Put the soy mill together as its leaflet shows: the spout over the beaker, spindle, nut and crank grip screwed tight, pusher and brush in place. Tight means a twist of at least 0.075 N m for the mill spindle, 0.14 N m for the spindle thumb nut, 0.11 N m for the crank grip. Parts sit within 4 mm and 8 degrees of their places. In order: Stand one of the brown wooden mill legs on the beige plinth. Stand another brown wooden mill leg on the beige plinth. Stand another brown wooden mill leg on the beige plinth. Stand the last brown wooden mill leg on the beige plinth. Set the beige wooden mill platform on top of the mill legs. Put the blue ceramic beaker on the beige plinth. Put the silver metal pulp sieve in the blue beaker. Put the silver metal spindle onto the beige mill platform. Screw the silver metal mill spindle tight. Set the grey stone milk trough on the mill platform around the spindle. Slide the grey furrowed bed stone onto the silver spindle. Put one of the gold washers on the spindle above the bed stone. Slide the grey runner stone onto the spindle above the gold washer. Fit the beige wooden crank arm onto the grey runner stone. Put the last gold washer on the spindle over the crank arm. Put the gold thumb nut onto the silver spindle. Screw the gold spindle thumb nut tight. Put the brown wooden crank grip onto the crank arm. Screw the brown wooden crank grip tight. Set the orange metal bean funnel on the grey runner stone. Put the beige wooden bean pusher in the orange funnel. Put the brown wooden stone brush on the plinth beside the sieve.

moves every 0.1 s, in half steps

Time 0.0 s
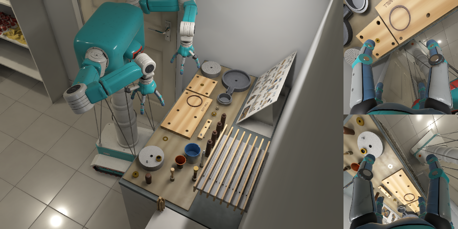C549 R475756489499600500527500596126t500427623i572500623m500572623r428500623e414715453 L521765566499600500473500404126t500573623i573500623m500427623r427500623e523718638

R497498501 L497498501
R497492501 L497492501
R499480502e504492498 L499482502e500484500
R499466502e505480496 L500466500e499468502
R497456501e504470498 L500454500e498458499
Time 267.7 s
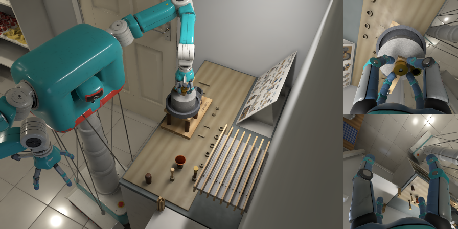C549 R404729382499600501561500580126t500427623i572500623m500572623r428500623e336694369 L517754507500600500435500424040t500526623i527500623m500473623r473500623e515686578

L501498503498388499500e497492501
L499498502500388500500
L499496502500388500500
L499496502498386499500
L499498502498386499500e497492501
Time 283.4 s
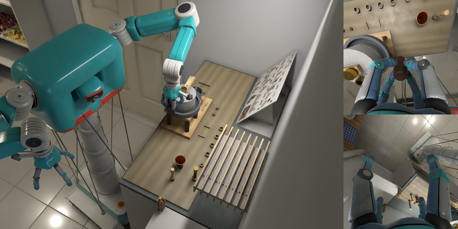C549 R404729382499600501561500580126t500427623i572500623m500572623r428500623e336694369 L505750480500600499520499402023t500518623i518500622m500481623r482500623e519683547

L537450588502444501500
L537450588501444498500t500486493i482500491m499519490r520500489
L540450587501446498500t500488494i484500492m499517492r518500491e475478591
L538450586502450501500m499517492
L539452589502452501500m499517492
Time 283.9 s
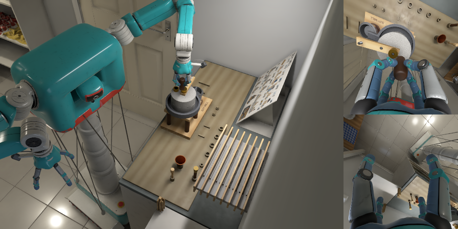C549 R404729382499600501561500580126t500427623i572500623m500572623r428500623e336694369 L515736505500600500566500425023t500518623i518500622m500481623r482500623e513678574

L541456590500456500500m499517492
L539468589500460500500m499517492
L537484588500466500500m499517492
L532506574503472499500
L525530556503480499500
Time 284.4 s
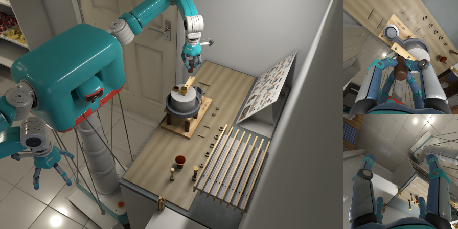C549 R404728382499600501561500580126t500427623i572500623m500572623r428500623e336694369 L525733527500600500587500451023t500518623i518500622m500481623r482500623e503680594

L515544534500488500500
L508546517
L501532506
L499512502
hold
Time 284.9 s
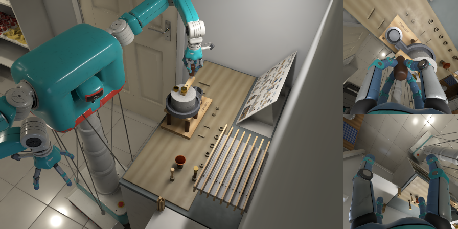C549 R404729382499600501561500580126t500427623i572500623m500572623r428500623e336694369 L527742530500600500589500454023t500518623i518500622m500481623r482500623e502683598

hold
hold
L500500500
L500504500
L502504501499500502500
L502504501
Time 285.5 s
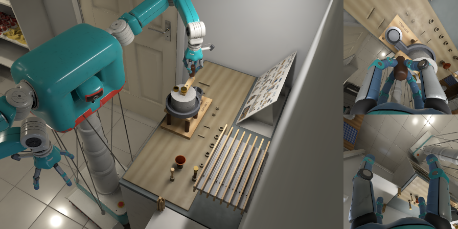C549 R404729382499600501561500580126t500427623i572500623m500572623r428500623e336694369 L528743530499600500589500454023t500518623i518500622m500481623r482500623e502683598

L500506500
L497508501498500499500
L497510501
L499510502
L499508502
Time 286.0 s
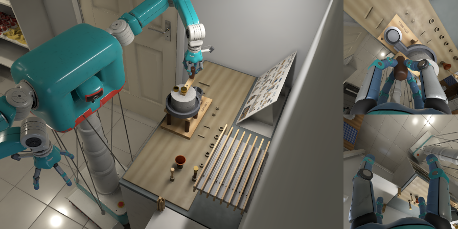C549 R404729382499600501561500580126t500427623i572500623m500572623r428500623e336694369 L528746530500600499589500454023t500518623i518500622m500481623r482500623e502684598

L499506502
hold
L498500499m499517492
L498498499t500485492i481500490m499520489r521500488
Lm499520489
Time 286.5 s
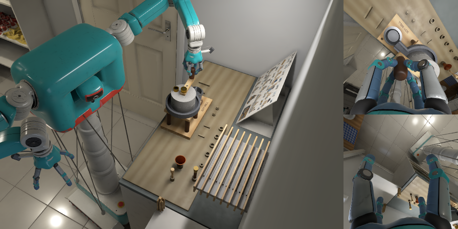C549 R404729382499600501561500580126t500427623i572500623m500572623r428500623e336694369 L528747530500600499589500454023t500518623i518500622m500481623r482500623e502684598

Lm499520489
L499498502m499520490
Lm499520490
Lm499520490
L500498500500520500500t500488494i484501492m499517492r517501491
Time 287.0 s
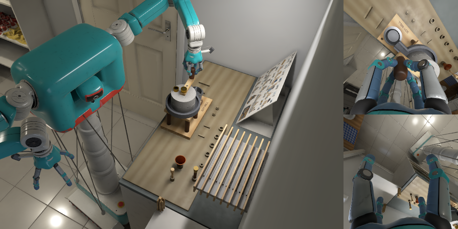C549 R404729382499600501561500580126t500427623i572500623m500572623r428500623e336694369 L528747530500600499588500452023t500518623i518500622m500481623r482500623e502684598

L498498499500562500500m499517492
L498498499502594501500m499517492
L498498499502604501500m499517492
L498500499500606500500m499517492
L497500498500606500500m499517492
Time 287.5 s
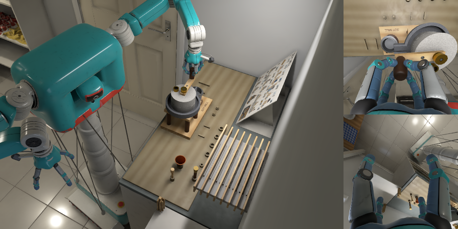C549 R404729382499600501561500580126t500427623i572500623m500572623r428500623e336694369 L528747530499600500517500402023t500518623i518500622m500481623r482500623e503685597

L496500499500608500500t500487494i483501492m499518491r519501491
L496500499500608500500t500486492i481500490m499521489r521500489e499494497
L496500499500606500500t500484491i479500488m499523487r523500487
L496498499500606500500t500483491i478500488m499524487r524500486
L497500501502606501500m499524487
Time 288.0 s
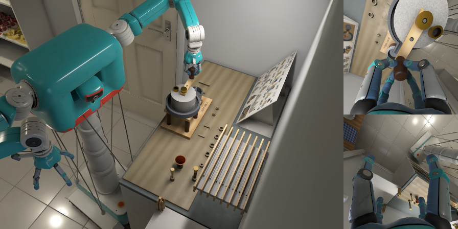C549 R404729382499600501561500580126t500427623i572500623m500572623r428500623e336694369 L527747530500600501425501433023t500517623i518500622m500481623r482500623e503684597

L497500501500606500500m499524487
L496500499500608500500m499524487
L494500501501608498500m498524487
L496500502502606501500m498524487
L497500501502606501500m498524487
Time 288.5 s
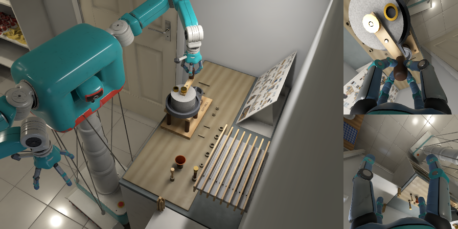C549 R404728382499600501561500580126t500427623i572500623m500572623r428500623e336694369 L527747530501600501404501528023t500517623i518500622m500481623r482500623e503685598

L499500502500606500500m498524487e497496501
L499500502500606500500m498524487
L499498502500586500500t500491495i487500494m499514493r514500493
L499498502500544500500t500499500i499500500m500501500r502500500
Lt500501500i501500500m500499500r499500500
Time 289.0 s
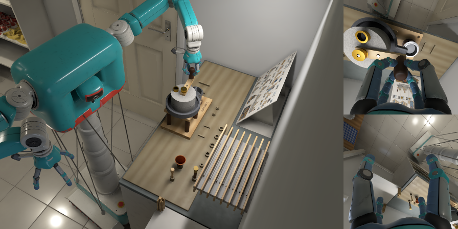C549 R404729382499600501561500580126t500427623i572500623m500572623r428500623e336694369 L527747531502600500445501584025t500519623i519500623m500480623r481500624e502685599

Lt500502500i502500500m500497500r498500500
Lt500503499i503500499m500497499r497500499
Lt500505500i505500500m500495500r495500500
Lt500505500i505500500m500496500
hold
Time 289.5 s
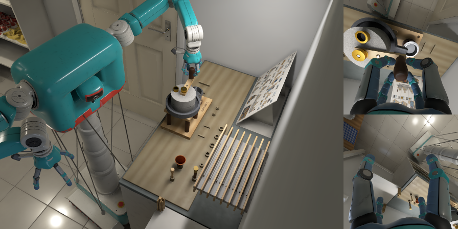C549 R404729382499600501561500580126t500427623i572500623m500572623r428500623e336694369 L527747531502600500445501583036t500524623i524500622m500475623r476500623e502685599

Li502500501r498500500
hold
hold
hold
L500498500500454500500
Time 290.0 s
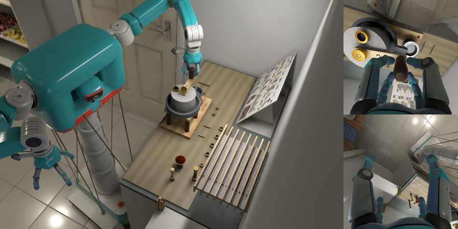C549 R404729382499600501561500580126t500427623i572500623m500572623r428500623e336694369 L527747531502600500441501581037t500525623i526500623m500475623r474500623e502685599

L500498500500406500500
L500498500500390500500
L500498500499390502500
L500498500499390502500
L499498502497390501500e498496499
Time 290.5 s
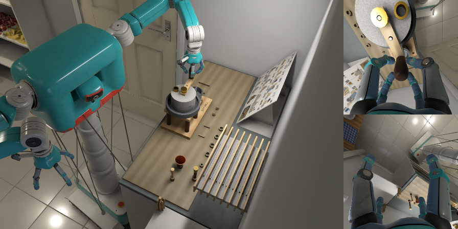C549 R404729382499600501561500580126t500427623i572500623m500572623r428500623e336694369 L527747530500600501400500490037t500525623i526500623m500475623r474500623e503686598

L499496502498390499500
L499496502500388500500
L500498500500388500500
L500498500498390499500
L499498502498390499500
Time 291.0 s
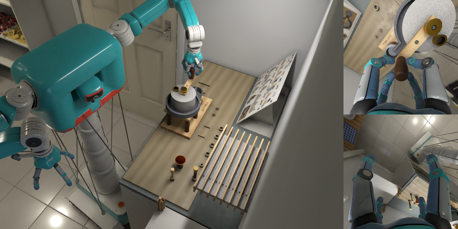C549 R404729382499600501561500580126t500427623i572500623m500572623r428500623e336694369 L527747530500600500460500409037t500525623i526500623m500475623r474500623e503685598

L497498501498390499500e496492502
L497498501498390499500
L499496502500388500500
L499498502499388502500
L500498500498390499500
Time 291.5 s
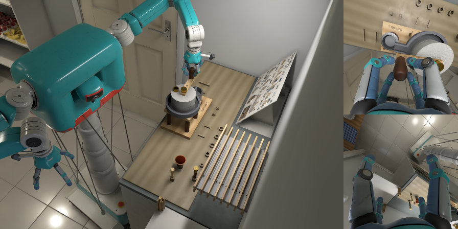C549 R404729382499600501561500580126t500427623i572500623m500572623r428500623e336694369 L527747530500600499560499420037t500525623i526500623m500475623r474500623e503684598

L499498502500390500500
L499498502500388500500
L500498500500388500500
L499498502498390499500e497496501
L497496501498390499500
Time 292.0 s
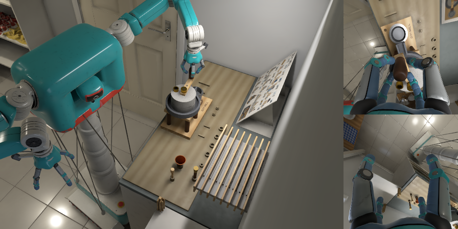C549 R404729382499600501561500580126t500427623i572500623m500572623r428500623e336694369 L527747531501600500599499513037t500525623i526500623m500475623r474500623e502684598

L497496501500390500500
L499498502499390502500
L500498500498388499500t500496500i495500500m500504500r505500500
L500498500500388500500m500505500r506500500e501492496
L499498502500398500500t500496500i494500500
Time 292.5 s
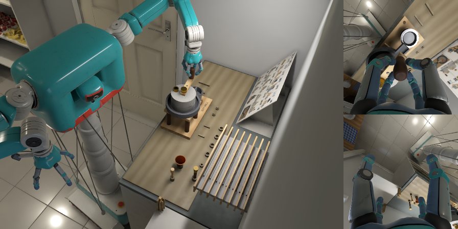C549 R404728382499600501561500580126t500427623i572500623m500572623r428500623e336694369 L527747531501600500538499592031t500522623i522500623m500478623r478500624e503684598

L500496500498436499500t500496500i494500500m500505500r506500500
L499498502t500496500i494500500m500505500r506500500
Lt500496500i499500499m500505500r504500499
L498498499500500500500t500497499i493500497m500506498r507500497
L498498499t500491495i483500491m500515492r516500491
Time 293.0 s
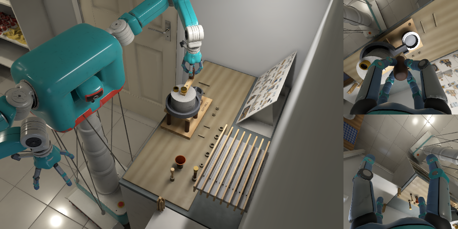C549 R404729382499600501561500580126t500427623i572500623m500572623r428500623e336694369 L527747530501600500520500598025t500519623i520500624m500481624r481500624e502683598

Lt500486492i476500487m500521488r522500487
L499498502500508500500t500489494i481500490m500516491r518500491
L499498502500548500500r517500492
L499498502500590500500
L499498502502608501500
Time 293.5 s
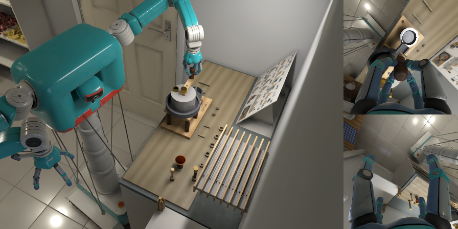C549 R404729382499600501561500580126t500427623i572500623m500572623r428500623e336694369 L527747531501600500562499578024t500518622i519500623m500482623r482500623e502684598

L499498502502610501500
L499498502500610500500
L497498501500612500500
L497498501501612498500i480500490m500517491r518500490e498496499
L499498502501612498500t500487494i478500489m500519490r520500489
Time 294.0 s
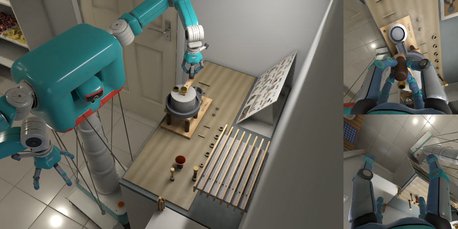C549 R404729382499600501561500580126t500427623i572500623m500572623r428500623e336694369 L527747530501600499599499485023t500518622i519500623m500482622r482500623e502684598

L500496500500612500500
L499498502502610501500t500486493i477500487m501520489r521500488
L499498502502612501500i476500486m501521488r522500487
L499498502500612500500t500485492i475500486m501522487r523500487
L497498501500612500500m501522487
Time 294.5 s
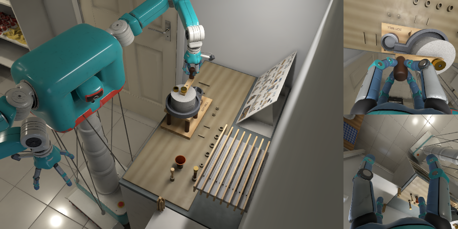C549 R404729382499600501561500580126t500427623i572500623m500572623r428500623e336694369 L527747531500600499535499406023t500518622i518500623m500482622r482500623e503685598

L497498501500612500500m501522487e500498500
L500498500500612500500
L500498500501612498500
L499498502501610498500
L497498501502610501500
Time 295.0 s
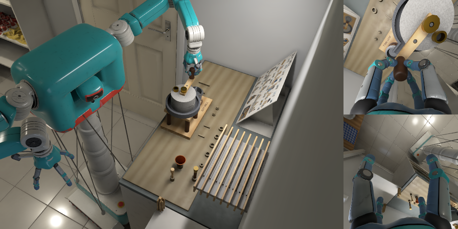C549 R404729382499600501561500580126t500427623i572500623m500572623r428500623e336694369 L527747531500600500435500424023t500518622i518500623m500482622r482500623e503685598

L497498501502612501500e501496498
L500498500500612500500
L500498500500612500500
L499498502500612500500
L497498501500612500500
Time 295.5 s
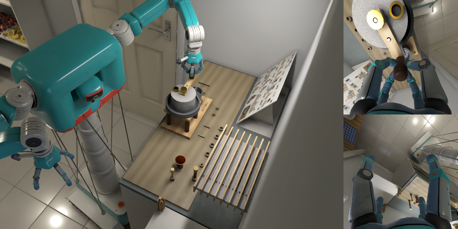C549 R404729382499600501561500580126t500427623i572500623m500572623r428500623e336694369 L527747530500600500402500520023t500518622i518500623m500482622r482500623e503685598

L497498501501612498500
L499498502503612499500
L499498502502604501500t500489494i481500490m501517491r518500491e499496497
L500498500500564500500t500496498i493500497m500506497r506500497
Lt500501500i501500500m500499500r499500500
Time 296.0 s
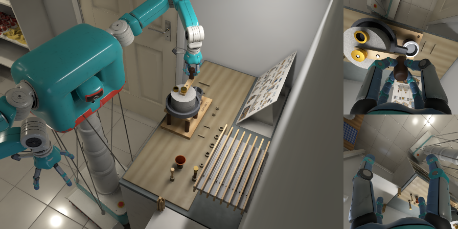C549 R404729382499600501561500579126t500427623i572500623m500572623r428500623e336694369 L527747530501600500447500585025t500519622i519500623m500481622r481500623e503685598

L497496501t500502500i502500500m500498500r498500500
L497496501500500500500t500503500i503500500m500497500r497500500
Lt500504500i504500500m500496500r497500500
Lt500503500m500497500r497500500
Li504500500r497500500
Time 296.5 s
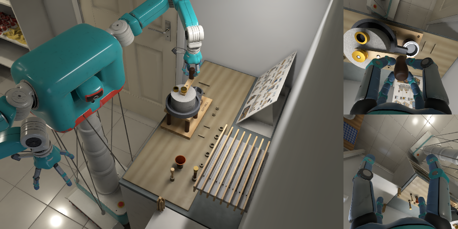C549 R404729382499600501561500580126t500427623i572500623m500572623r428500623e336694369 L527747530501600500448500585034t500524622i524500623m500477623r477500623e503685598

Lt500501500m500498500r497500500
hold
Lt500501501
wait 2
L499498502500454500500t500501500
L499498502500406500500
L500498500500390500500
